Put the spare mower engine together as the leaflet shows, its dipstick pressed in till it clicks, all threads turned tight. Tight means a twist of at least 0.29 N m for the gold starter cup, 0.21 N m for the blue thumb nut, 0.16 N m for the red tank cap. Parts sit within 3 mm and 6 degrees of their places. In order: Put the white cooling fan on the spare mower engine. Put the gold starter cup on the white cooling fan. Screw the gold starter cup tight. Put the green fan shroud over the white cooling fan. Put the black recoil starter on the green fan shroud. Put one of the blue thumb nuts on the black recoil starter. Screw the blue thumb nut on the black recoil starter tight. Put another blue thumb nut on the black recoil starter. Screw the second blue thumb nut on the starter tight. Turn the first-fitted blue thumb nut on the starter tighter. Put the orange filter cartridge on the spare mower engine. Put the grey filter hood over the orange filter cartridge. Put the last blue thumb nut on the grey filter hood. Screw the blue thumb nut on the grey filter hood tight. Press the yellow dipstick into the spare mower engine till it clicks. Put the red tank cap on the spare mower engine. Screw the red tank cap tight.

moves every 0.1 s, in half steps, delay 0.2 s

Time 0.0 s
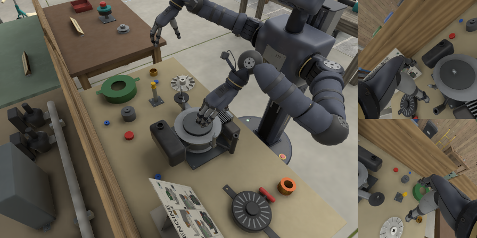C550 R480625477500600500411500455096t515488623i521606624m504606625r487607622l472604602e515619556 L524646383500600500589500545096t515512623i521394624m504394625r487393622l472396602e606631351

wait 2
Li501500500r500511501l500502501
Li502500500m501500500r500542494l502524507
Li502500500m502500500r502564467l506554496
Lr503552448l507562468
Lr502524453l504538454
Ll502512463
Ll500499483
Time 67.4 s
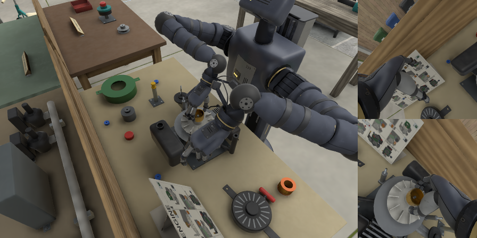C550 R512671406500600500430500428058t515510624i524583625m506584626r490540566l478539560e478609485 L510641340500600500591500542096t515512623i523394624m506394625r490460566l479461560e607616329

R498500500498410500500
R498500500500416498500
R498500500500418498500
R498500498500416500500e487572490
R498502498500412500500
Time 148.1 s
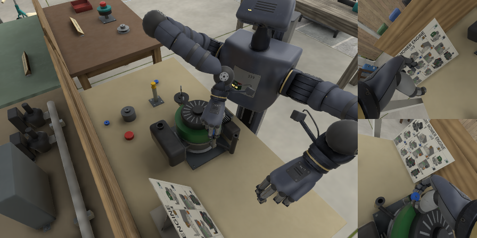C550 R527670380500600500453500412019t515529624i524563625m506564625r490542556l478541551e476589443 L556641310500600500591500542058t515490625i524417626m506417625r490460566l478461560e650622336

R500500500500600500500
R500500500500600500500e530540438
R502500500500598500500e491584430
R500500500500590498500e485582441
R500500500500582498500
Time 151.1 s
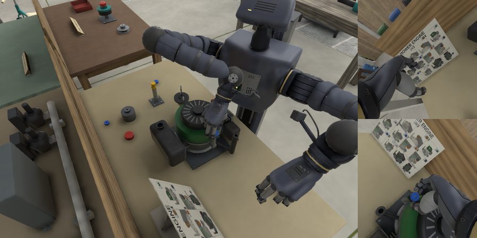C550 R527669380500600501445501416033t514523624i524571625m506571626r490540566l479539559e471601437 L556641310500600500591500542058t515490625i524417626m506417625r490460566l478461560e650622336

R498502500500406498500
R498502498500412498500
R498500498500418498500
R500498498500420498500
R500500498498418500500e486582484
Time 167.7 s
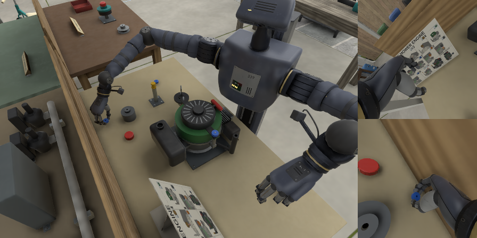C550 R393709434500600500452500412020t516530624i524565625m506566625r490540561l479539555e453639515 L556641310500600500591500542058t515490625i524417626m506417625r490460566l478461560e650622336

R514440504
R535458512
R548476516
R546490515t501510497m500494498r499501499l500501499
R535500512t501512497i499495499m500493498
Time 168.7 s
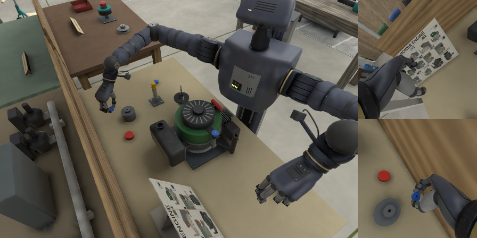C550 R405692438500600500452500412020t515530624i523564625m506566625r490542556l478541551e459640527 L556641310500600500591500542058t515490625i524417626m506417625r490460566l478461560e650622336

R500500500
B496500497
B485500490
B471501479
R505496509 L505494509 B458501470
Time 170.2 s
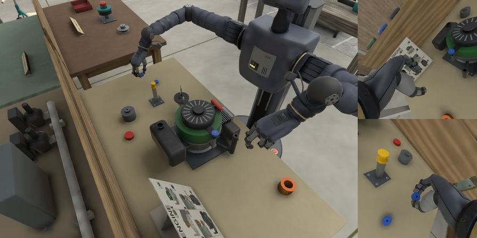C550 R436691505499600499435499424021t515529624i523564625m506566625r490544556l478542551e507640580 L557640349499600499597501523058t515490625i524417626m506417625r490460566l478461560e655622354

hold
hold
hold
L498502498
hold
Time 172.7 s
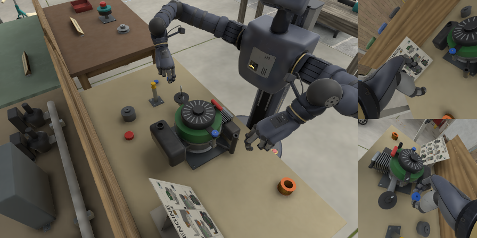C550 R484655447499600500531501405021t514529624i523564625m506566625r490544556l478542551e488621546 L557641347500600500597500523058t515490625i524417626m506417625r490460566l478461560e655622354

R540516454500480500500t501509498
R520518477498488500500
R505514495
hold
hold
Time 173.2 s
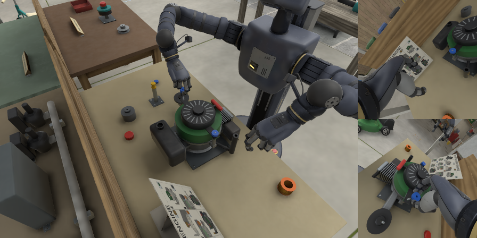C550 R497658432500600500551500414021t514529624i523564625m506566625r490544556l478542551e485619530 L557641347500600500597500523058t515490625i524417626m506417625r490460566l478461560e655622354

hold
R500508500
R500518500
R500522500
R500522500
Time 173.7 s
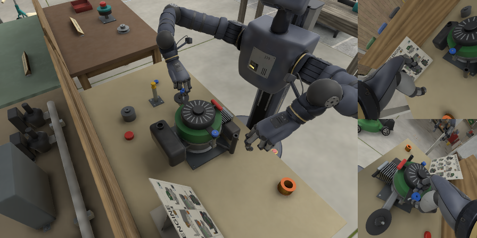C550 R497660432500600500551500414021t514529624i523564625m506566625r490544556l478542551e485619530 L557641347500600500597500523058t515490625i524417626m506417625r490460566l478461560e655622354

R500524500
R500522500e500502500
R500522500
R500520500
R500516502
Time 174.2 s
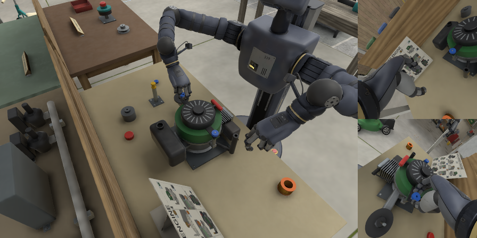C550 R497666432500600500551500414021t514529624i523564625m506566625r490544556l478542551e484622530 L557641347500600500597500523058t515490625i524417626m506417625r490460566l478461560e655622354

R500512502
Rt500510497
R500506502t500512497i499495498
Rt501513496i499494498m500493498
Rt501514496
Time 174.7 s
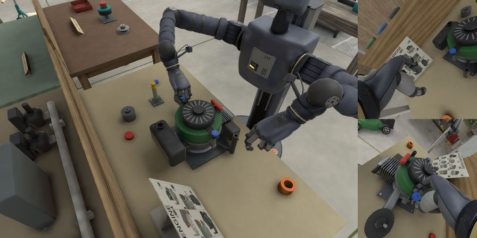C550 R497670432500600499551499414020t514530624i523564624m506566625r490544556l478542551e484623531 L557641347500600500597500523058t515490625i524417626m506417625r490460566l478461560e655622354

R500506500502502498500
R500506500502510498500
R500506500502518500500
R500506500500526500500
R500506500500536500500e509476518
R500506500502552500500e516456517
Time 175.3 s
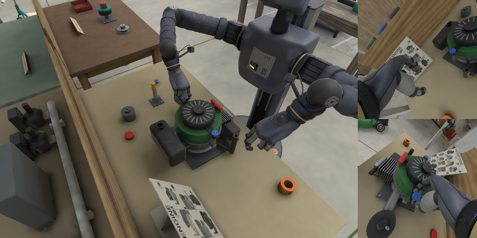C550 R497670432500600500543500410020t514530624i523564624m506566625r490544556l478542551e484622531 L557641347500600500597500523058t515490625i524417626m506417625r490460566l478461560e655622354

R500506500502568500500
R500506500500574500500
R498506500500574500500e522444491
R498506500500574498500e513460480
R498506500502578498500e505476466
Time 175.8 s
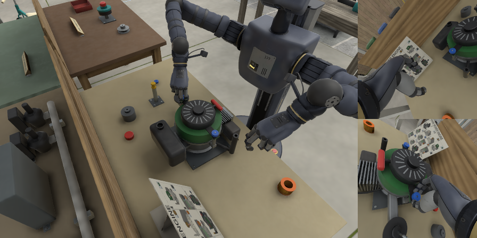C550 R497670432500600500487500401020t514530623i523564624m506566625r490544556l478542551e488612535 L557641347500600500597500523058t515490625i524417626m506417625r490460566l478461560e655622354

R498506500502586500500
R498506500502592500500
R498506500500600500500e522454412
R496506501500606500500
R496506501502608500500e531466393
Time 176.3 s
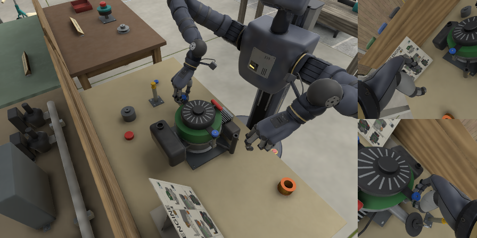C550 R497670431501600500420501440020t514530623i523564624m506566625r490544556l478542551e492601524 L557641347500600500597500523058t515490625i524417626m506417625r490460566l478461560e655622354

R498506502502608500500
R498506502502608500500
R495506503502610500500e528504413
R497504504502610500500
R497504504502606498500t503515496
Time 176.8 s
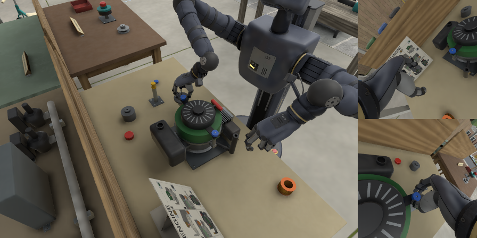C550 R497670431500600499407501536020t514530624i523564624m506565625r490544556l478542551e500594498 L557641347500600500597500523058t515490625i524417626m506417625r490460566l478461560e655622354

R497504504502586498500
R499502504502564500500t502512497i499495499m500495498e507514471
R500504502500536500500t500505499i500498500m500498500
R500504502500514500500t499500500i500501500m500501500
Rt500498500i500502500m500502500
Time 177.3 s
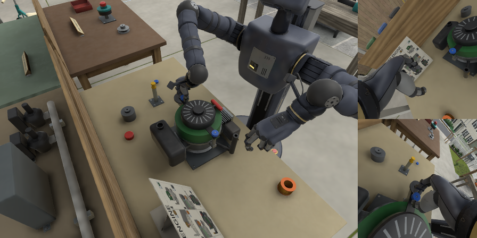C550 R496670431500600500460500592020t515529624i523564624m506565625r490544556l478542551e504598484 L557641347500600500597500523058t515490625i524417626m506417625r490460566l478461560e655622354

Rt500497500i500504500m500503500
Rm500504500
Rt500498500i500501500
hold
R502496500500486500500t501498500i500501500m500501500r500499502l500500503
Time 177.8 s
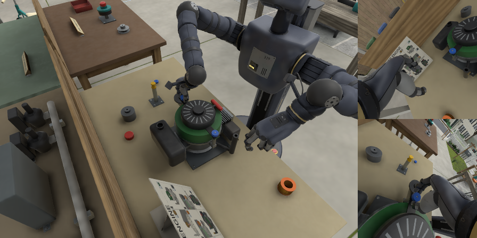C550 R496670432500600500463500593028t514525624i523568625m506569625r490544556l478542551e504599483 L557641347500600500597500523058t515490625i524417626m506417625r490460566l478461560e655622354

R504496501500468500500i500503500m500501500r500498506l501498505
R502496500500438500500r500496506l501497505
R502498500500410500500r500498506l501498504e493476543
R502498502500398500500r500501503l500500503
R500498502500396500500r500501503l500500502
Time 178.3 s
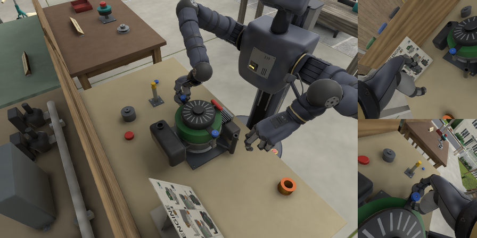C550 R497670431500600500432500574032t515524624i523570625m506571625r490540561l479540556e503597486 L557641347500600500597500523058t515490625i524417626m506417625r490460566l478461560e655622354

R500498502500396500500r500500502l500500502e477496581
R500498502500398500500
R500498502500398500500r500499501e471518597
R500498502500396500500
R500498502500398500500r500500501e472540599
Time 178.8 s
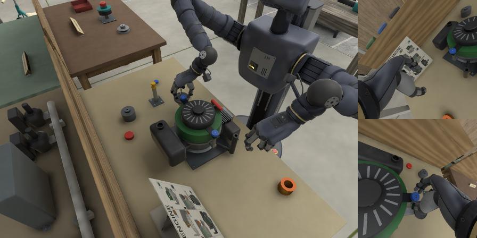C550 R497669432500600500401500483032t515523624i523570625m506571625r490541565l478539559e497595506 L557641347500600500597500523058t515490625i524417626m506417625r490460566l478461560e655622354

R500500502500402498500
R500500502500408498500
R498500500498416498500e487544555
R496500499498420500500
R498500500500422500500
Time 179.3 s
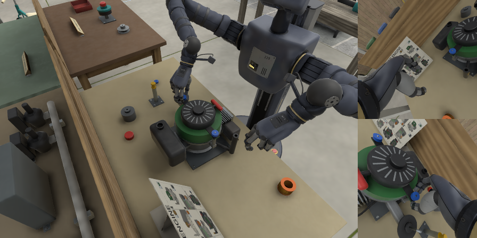C550 R497669432500600501456501410032t515523624i523570625m506571625r490540566l478539559e490606530 L557641347500600500597500523058t515490625i524417626m506417625r490460566l478461560e655622354

R498498500500422500500
R498500500500420500500
R498500500500416500500
R498500500500412500500
R500502500500404500500
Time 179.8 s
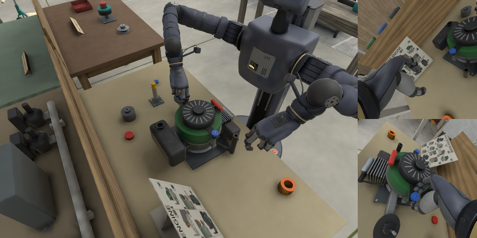C550 R497669432500600500529500404032t515523624i523570625m506571625r490540566l478539559e486618534 L557641347500600500597500523058t515490625i524417626m506417625r490460566l478461560e655622354

R500502500500398500500e488526419
R500502498500396500500
R500502498500396500500e503508403
R500502498502396500500
R500502500502402502500t500504500i501497500m500495500
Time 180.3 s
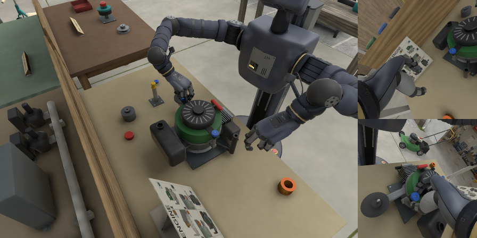C550 R496669432500600500595500468032t515523624i523570625m506571625r490540566l478539559e482628516 L557641347500600500597500523058t515490625i524417626m506417625r490460566l478461560e655622354

R500504500500426502500i501492500e514498433
R500504500500454502500i500497500
R500502502502478502500t500503500i500497500m500495500
Rt500503500i500502500
Ri500499500m500499499
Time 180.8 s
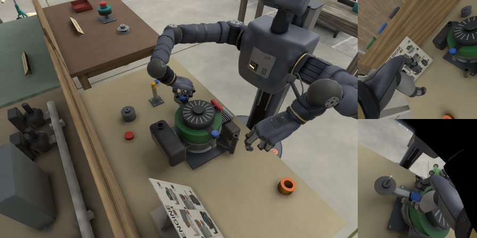C550 R497669432501600499594500535024t515527624i524566625m506566625r490540566l478539559e486629496 L557641347500600500597500523058t515490625i524417626m506417625r490460566l478461560e655622354

R500500500500508502500t501508498i499497499m500497498r500500497l501500498
R500500500500528500500t502513496i499493498m500495497
R500500502500548500500i499494499r500500497l501500497
R500500502500574500500t502510498m500495499r500500497e486498565
R500500502500594500500t502510498m500495499r500500497l500500498
